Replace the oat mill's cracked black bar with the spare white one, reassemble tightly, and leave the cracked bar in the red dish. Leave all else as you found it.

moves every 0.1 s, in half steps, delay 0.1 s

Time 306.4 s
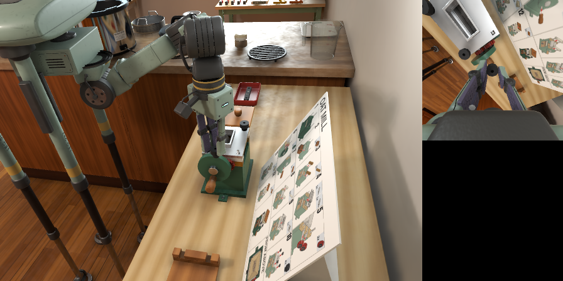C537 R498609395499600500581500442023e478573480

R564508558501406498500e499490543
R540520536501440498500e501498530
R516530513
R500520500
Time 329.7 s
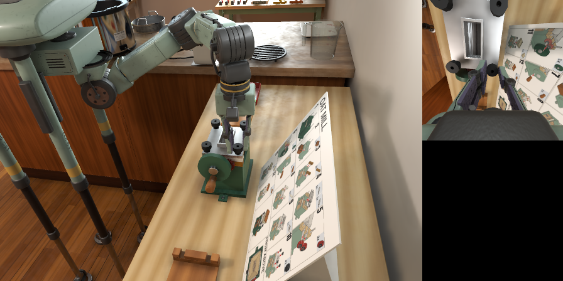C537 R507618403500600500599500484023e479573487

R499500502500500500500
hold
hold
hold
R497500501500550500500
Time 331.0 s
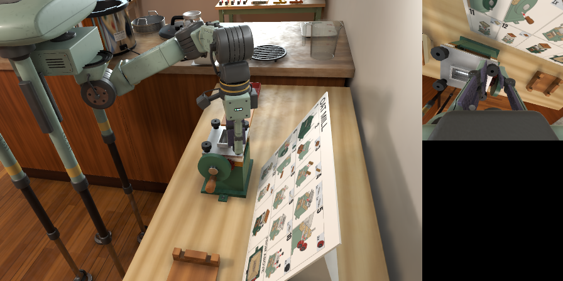C537 R507618403500600500498500400022e483582486

R502502501500620500500e508520498
R502502501500616500500
R502502501500618500500e505516498
R502502501500618500500e497496505
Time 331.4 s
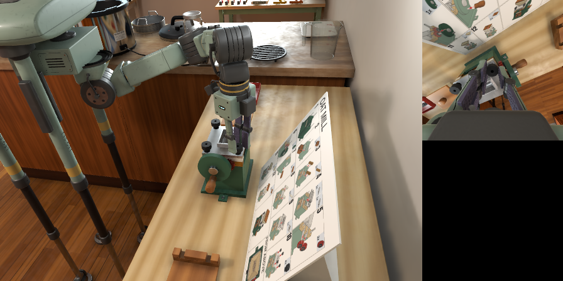C537 R507618403500600500416500445022e485587485

R502502501500618500500e496492503
R502502501500616500500
R500502500500616500500e503508499
R501502498500618500500e498492504
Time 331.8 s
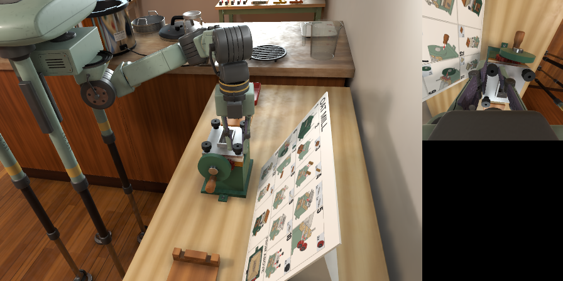C537 R507618403500600500402500519022e485587485

R501502498500616500500e499494502
R501502498500616500500
R501502498500616500500e498498499
R501502498500618500500e496490503
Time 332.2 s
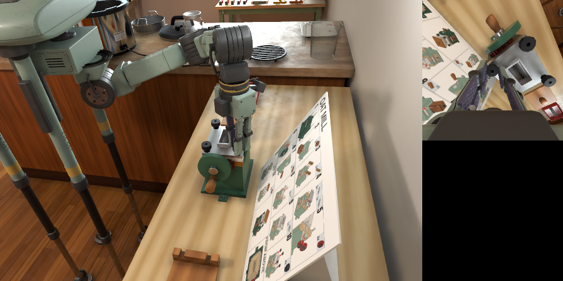C537 R507618404500600500451500587022e485587486

R500502500500614500500
R500502500500618500500e504510497
R498502499500618500500e497492501
R498502499500616500500e498492499
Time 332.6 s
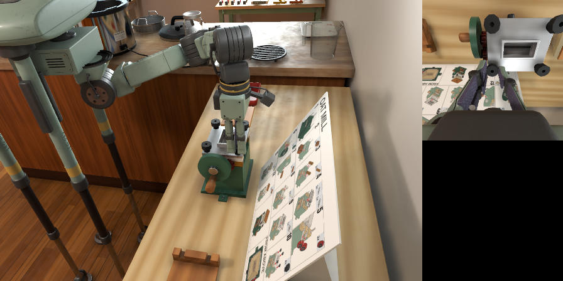C537 R507618404500600500535500594022e485587486

R498502499500610500510
R498502499500570500508
hold
R500500500500504500500
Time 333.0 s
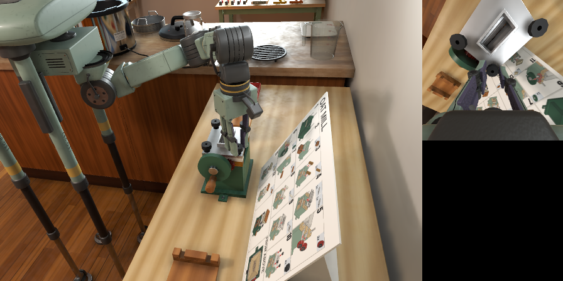C537 R507618403500600500589500547027e485588485

hold
R500500500
hold
hold
R500498500500450500500e496486503
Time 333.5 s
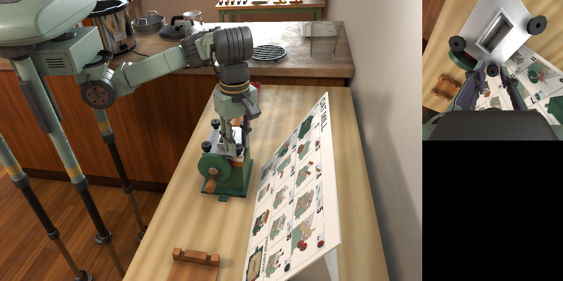C537 R507618403500600500589500545031e485588485

R500500500500400500500
R500500500500380500500e493478505
R500500500500378500500
R502498501500380500500e491476504
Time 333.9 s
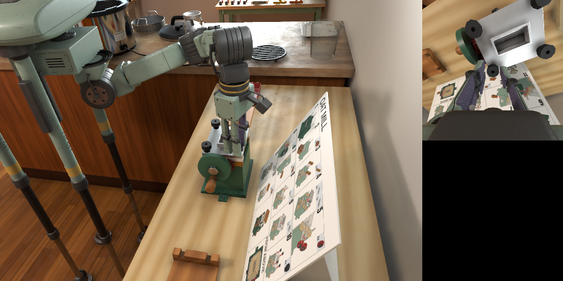C537 R507618403500600500540500592031e484584486

R500500500500380500500
R502500501500380500500e491476504
R500500500500378500500
R500498500500380500500e487474502
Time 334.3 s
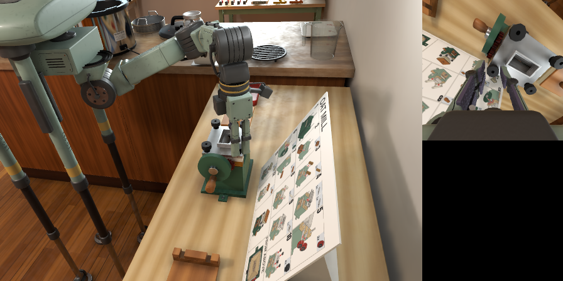C537 R507618403500600500462500593031e482580487

R500500500500382500500
R500500500500380500500e497496501
R500500500500382500500
R500500500500382500500e502502501
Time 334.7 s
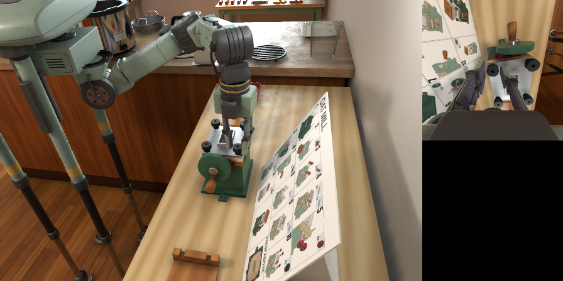C537 R507618403500600500402500517031e481577487

R500498500500380500500
R498500499500380500500e499500502
R500500500500382500500e500502500
R500500500500380500500
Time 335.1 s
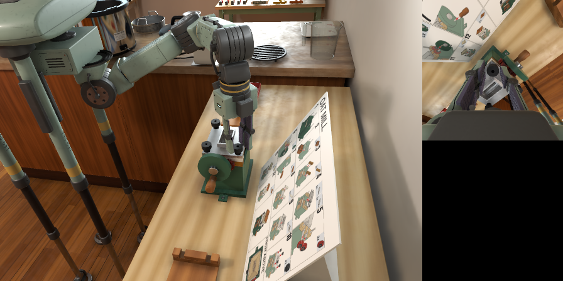C537 R507618403500600500424500435031e481577487

R500500500500378500500e502504501
R500500500500380500500
R500500500500378500500e500502500
R500500500500380500500
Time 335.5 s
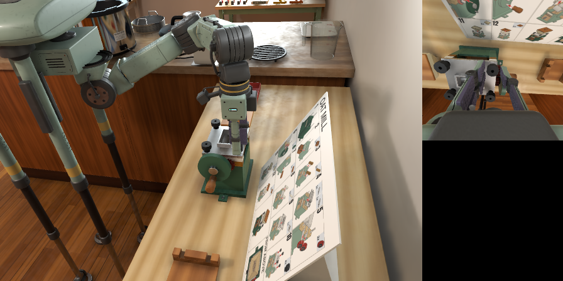C537 R507618403500600500493500400031e481577487

R500500500500382500500e499498502
R500498500500378500500e502504501
R500500500500386500484
R500500500500426500500
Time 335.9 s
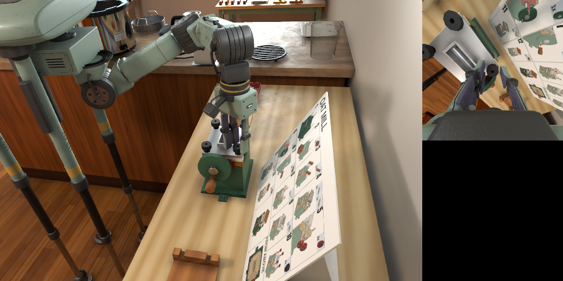C537 R507618403500600500581500441031e480576487

hold
hold
R500500500500500500500
hold
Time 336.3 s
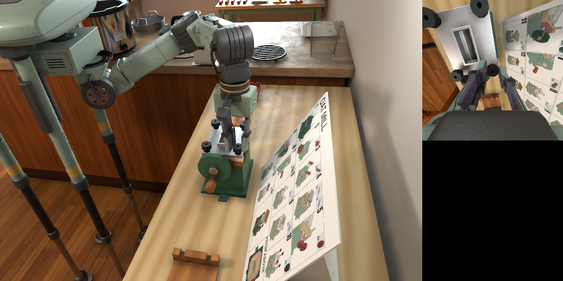C537 R507618403500600500591500459023e480576487

hold
hold
R500500500500550500500
R500500500500600500500e510520499
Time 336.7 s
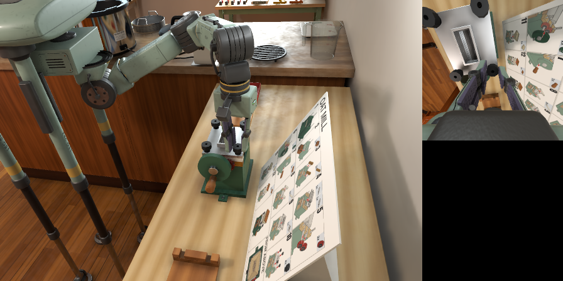C537 R507618403500600500589500455023e481577487

R500500500500618500500
R500500500500622500500e510522499
R500500500500620500500
R500500500500620500500e508522498
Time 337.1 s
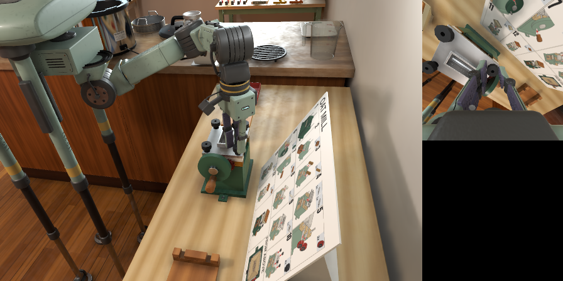C537 R507618403500600500534500406023e482581487

R500500500500622500500
R500500500500622500500e506518497
R500500500500622500500
R500500500500618500500e504514497
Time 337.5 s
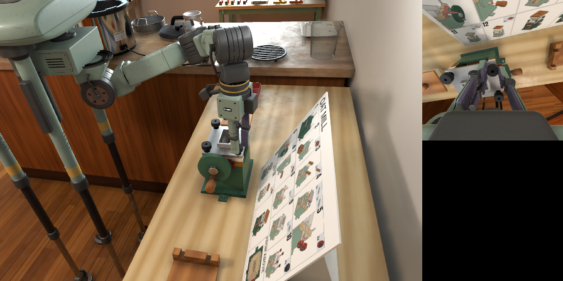C537 R507618403500600500438500422023e485587485

R500500500500620500500e497492501
R500500500500620500500e497490501
R500500500500622500500
R500500500500620500500e501500498
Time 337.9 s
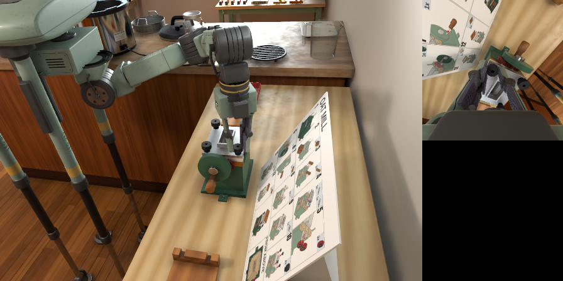C537 R507618403500600500401500489023e484586486

R500500500500620500500e496490503
R500500500500622500500
R500500500500622500500e504508497
R500500500500622500500e498492504
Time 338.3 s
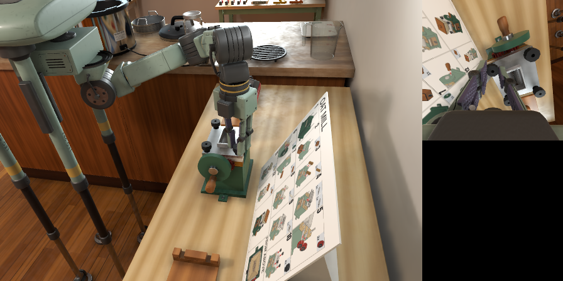C537 R507618403500600500429500570023e485587486

R500500500500624500500e497492501
R498500499500624500500
R501500498500624500500e500500500
R498500499500626500500e498492504
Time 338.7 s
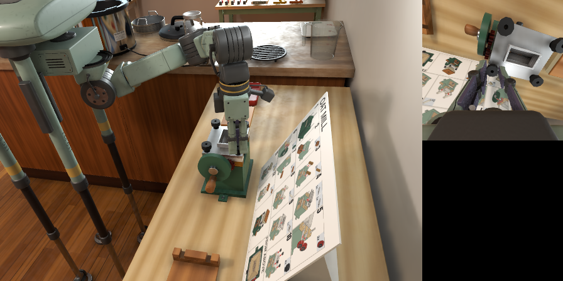C537 R507618403500600500521500598023e485587485

R497500501500624500500e502502501
R500500500499618502514
R498500499501572503500
R498500499500528500500
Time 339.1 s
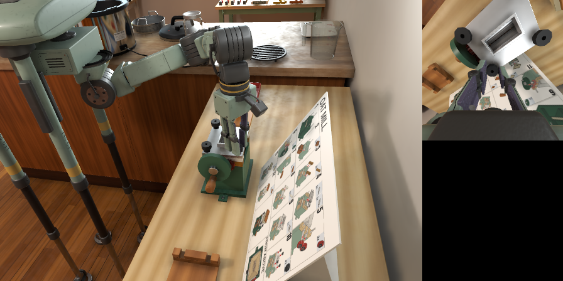C537 R507618403500600500583500556025e485588485

R500500500
Re498494504
hold
hold
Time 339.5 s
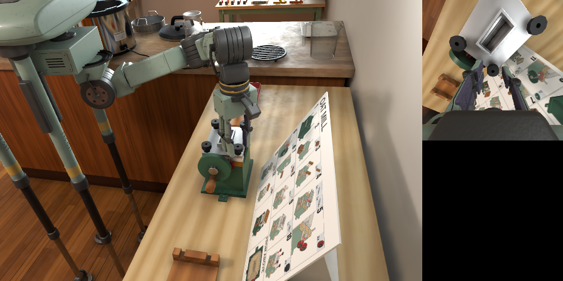C537 R507618403500600500589500545038e485588485

hold
R499478502
R501460510500492500540
R503466545500454500540e493478537
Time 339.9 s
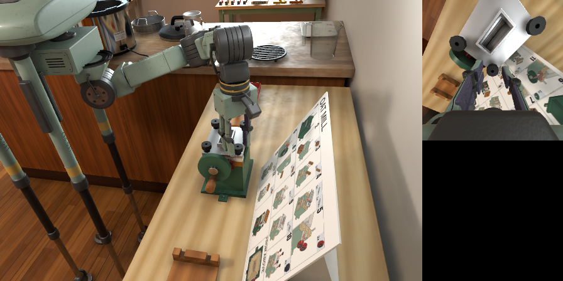C537 R507615404500600500589500546038e484586485

R507484586500414500540e491480582
R507496607500396500540e489486603
R506500609500392500540e481486604
R506502609501390503540e473484602
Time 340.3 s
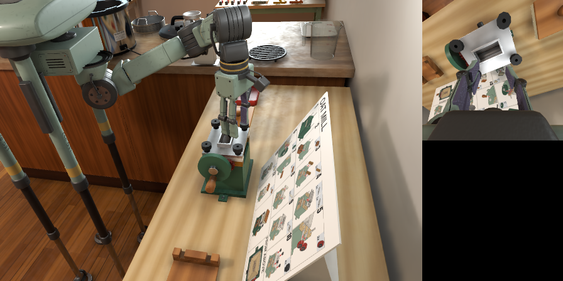C537 R509612422501600500546500589062e482582505

R507504611501390503540e466482600
R506504609502392501540e459480594
R507506607502390501536e454482591
R507520600500392500500e452486583
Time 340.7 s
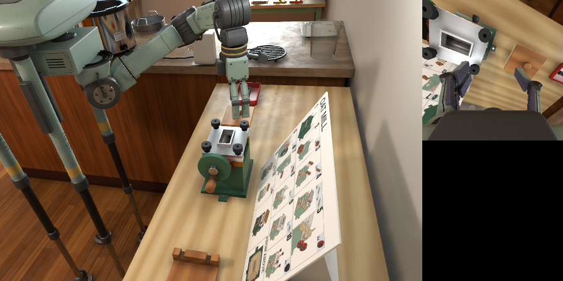C537 R510613442500600500476500597093e476579521

R506538592500392500500e451492576
R503554577501398503500e456496563
R505562562501410503500e472516551
R504554539500442500500e494536536
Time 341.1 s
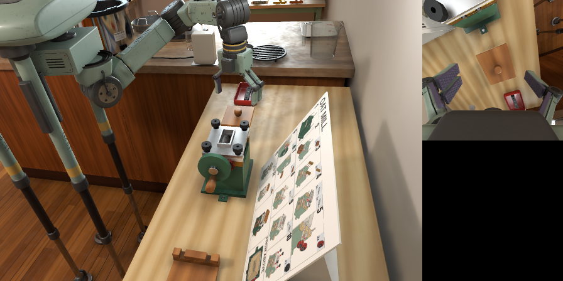C537 R511622464500600500410500543120e464579541

R501540519500472500500e503534520
R499520506
hold
R500500500500500500500
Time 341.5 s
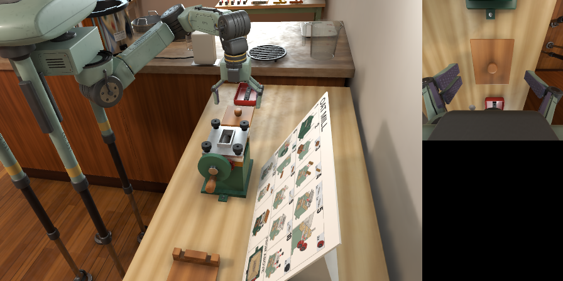C537 R511629468500600500403500524120e465583543

hold
hold
R501520498
R501542498
R500564500
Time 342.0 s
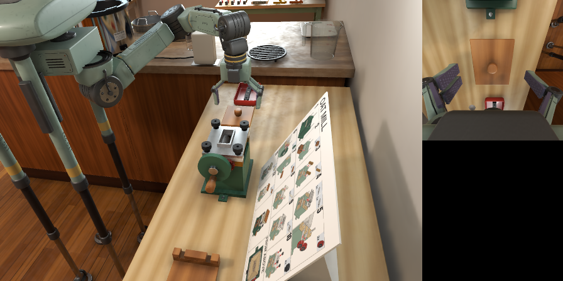C537 R512632467500600500403500524120e465586544

R500572500e504526509
R500566500e503522506
R500548500
R500534500
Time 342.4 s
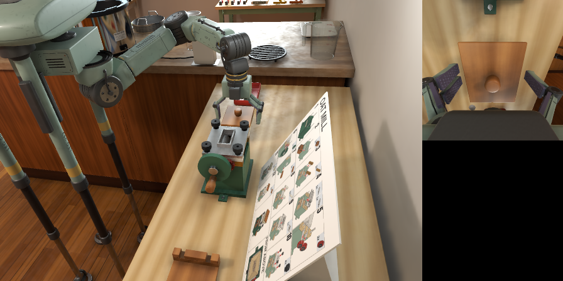C537 R512645467500600500403500524120e466590545

R500522500
R500512500
hold
hold
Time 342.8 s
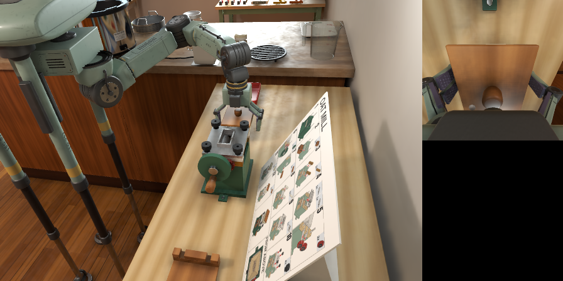C537 R512650467500600500403500524120e467593546

R498500499500500500460
R498500499500500500460
R500500500500500500460
R500498500500500500464
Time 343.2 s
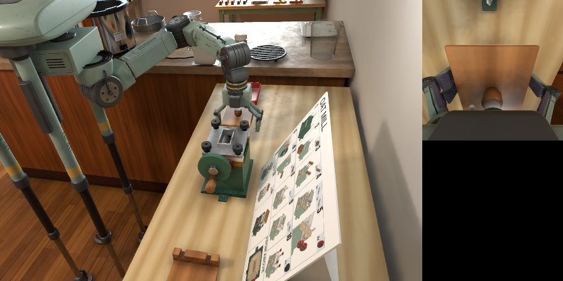C537 R511650467500600500403500524114e467593546

hold
R500500500
hold
hold
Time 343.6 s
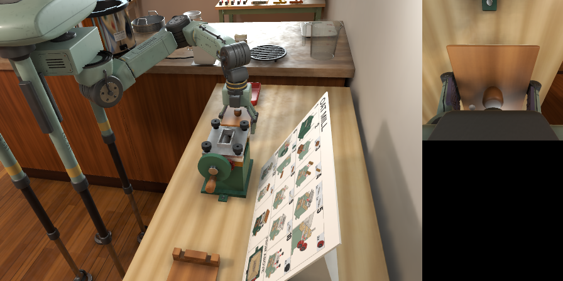C537 R511650467500600500403500524086e467593546

hold
hold
R500502500500500500490
hold
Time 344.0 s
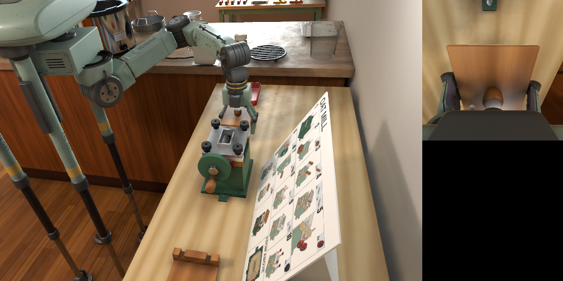C537 R511650467500600500403500524085e467593546

hold
hold
hold
R500480500
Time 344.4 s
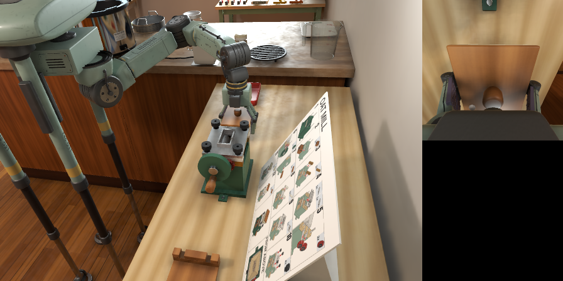C537 R511650467500600500403500524085e467593546

R499456497
R497424485e499458481
R496400470e504446468
R493388462e506444460
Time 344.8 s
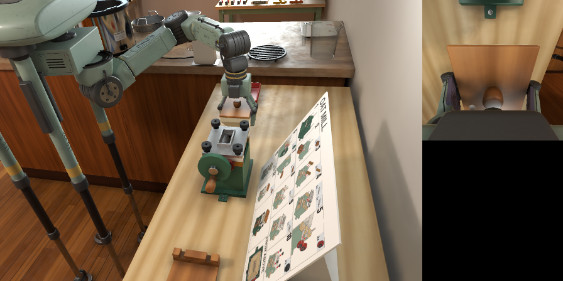C537 R511635464500600500403500524085e467586542

R491384458e505444453
R489390453e507446447
R486398442e509448439
R481432419e523468428
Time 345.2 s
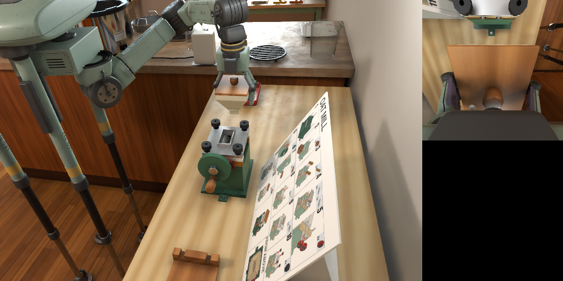C537 R509614455500600500403500524085e468577534

R477466396e542498416
R477488384e540502408
R477498384e529494406
R478504399e518492418
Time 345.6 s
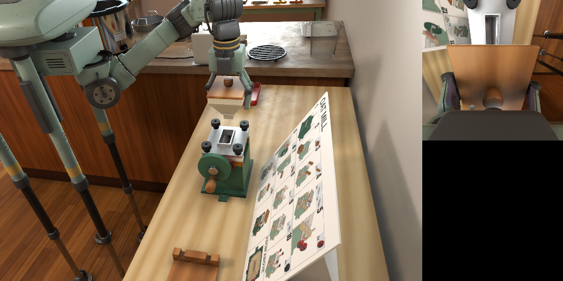C537 R503607430499600500403499524085e476572511

R482510417e513498434
R491520454e509506466
R498526483e508510493
R500520500
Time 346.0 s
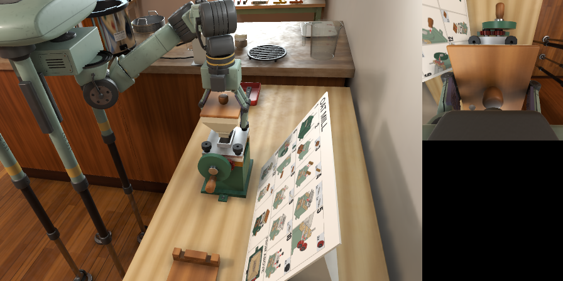C537 R501611418500600500403500524085e478573502

hold
hold
hold
R502502501
R500506500
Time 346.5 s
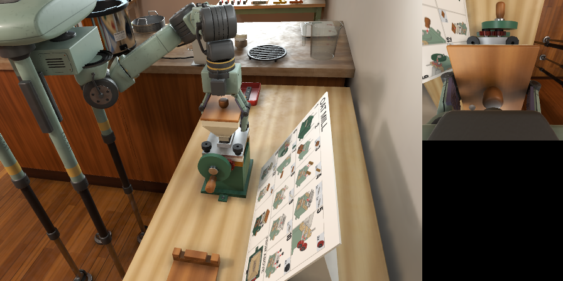C537 R501612418500600500403500524085e478574503

R500510500
R500510500
R500506500
hold
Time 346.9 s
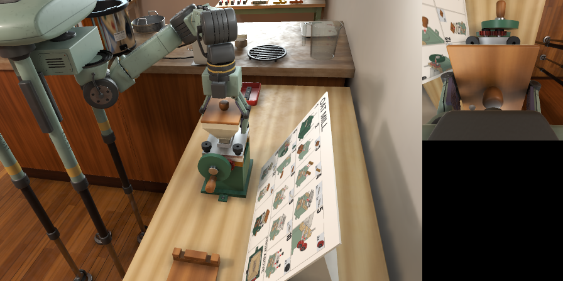C537 R501614418500600500403500524085e479575503

hold
R500506500
R500514500
R500516500
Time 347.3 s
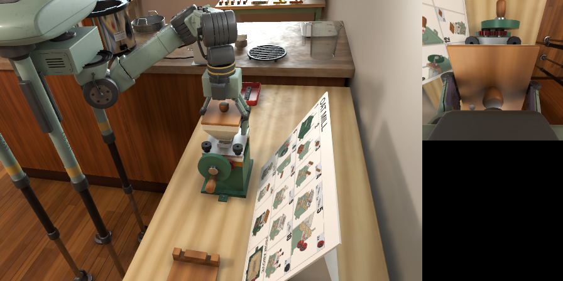C537 R501616418500600500403500524085e479576503

R500512500
R500506500
hold
hold
R500502500500500500525
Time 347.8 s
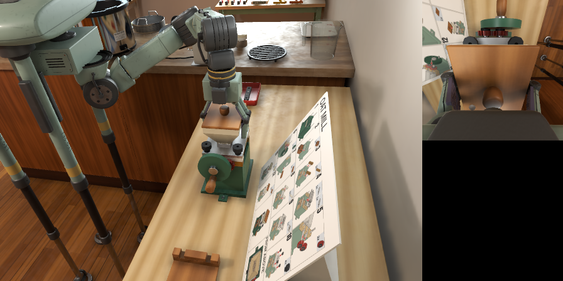C537 R501617418500600500403500524085e479576504

hold
hold
hold
hold
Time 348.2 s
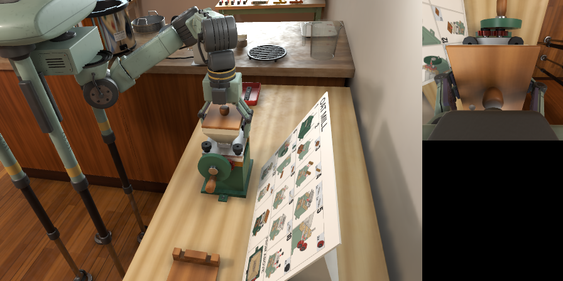C537 R501617418500600500403500524105e480577504

hold
hold
hold
R500482500500500500509
R500460500e489478491
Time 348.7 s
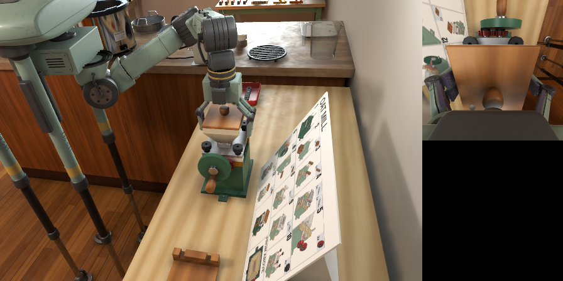C537 R501617418500600500403500524110e480577504

R498438499e484468487
R497428501e484466484
R489426508
R474436518
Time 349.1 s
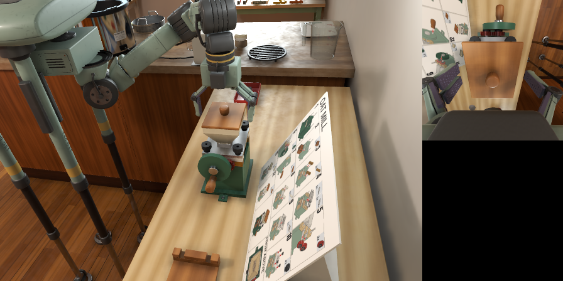C537 R500603418500600500403500524119e476569501

R447454539e494498531
R424476554e495508554
R422488558e487502561
R432490549
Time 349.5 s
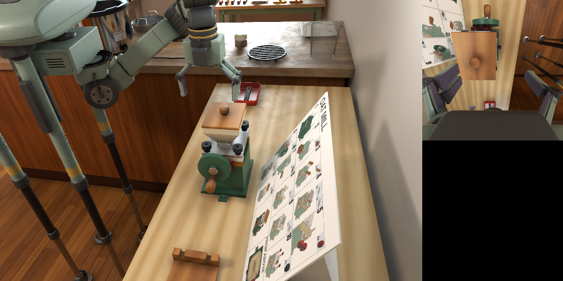C537 R490595426500600499403501524119e474569508

R448492536
R470496522
R485500510
hold
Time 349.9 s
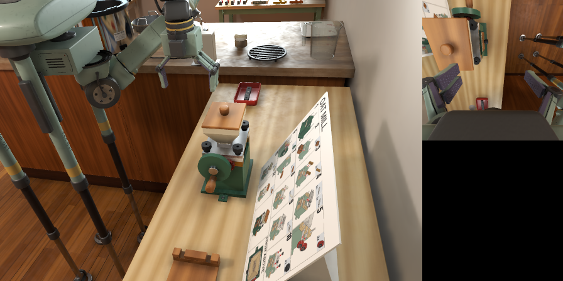C537 R479593434501600499403501524119e471568517

hold
R500500500
hold
hold
